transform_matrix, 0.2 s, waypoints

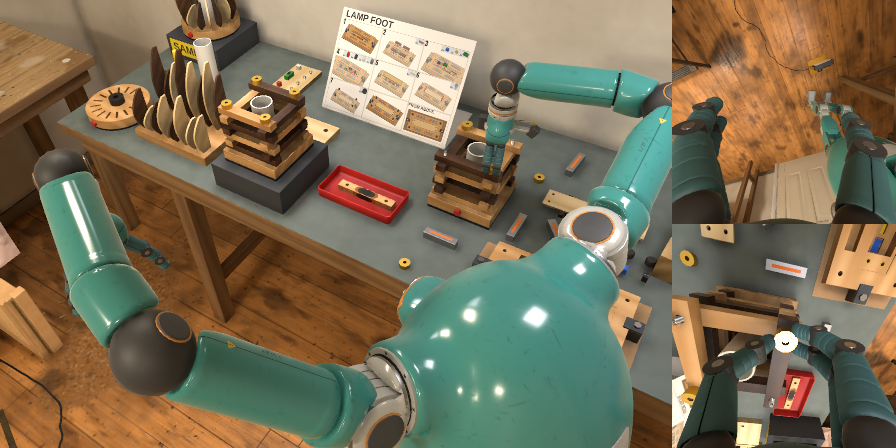R 401 -376 182, -1 0 -100, -61 79 1, 16, tips 0 -17 145, 12 16 146, -12 16 146. L 401 457 358, 0 -1 -100, 0 -100 1, 126, tips 0 75 145, 12 -74 147, -12 -74 147. Base. Camera -316 449 1112, 60 -34 -73, -53 -84 -5
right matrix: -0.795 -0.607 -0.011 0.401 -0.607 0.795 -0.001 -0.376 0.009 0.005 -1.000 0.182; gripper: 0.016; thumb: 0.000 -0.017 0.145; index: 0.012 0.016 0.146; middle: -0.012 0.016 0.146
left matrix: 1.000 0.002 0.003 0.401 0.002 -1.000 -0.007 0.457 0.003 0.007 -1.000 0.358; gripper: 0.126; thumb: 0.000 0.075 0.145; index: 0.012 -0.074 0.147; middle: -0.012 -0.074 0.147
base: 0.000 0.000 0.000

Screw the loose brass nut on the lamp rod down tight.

right matrix: -0.963 0.270 -0.006 0.400 0.270 0.963 0.000 -0.376 0.006 -0.001 -1.000 0.182; gripper: 0.002; thumb: 0.000 0.000 0.137; index: 0.012 0.004 0.142; middle: -0.012 0.003 0.141
left matrix: 1.000 0.001 0.001 0.401 0.001 -1.000 -0.001 0.457 0.001 0.001 -1.000 0.358
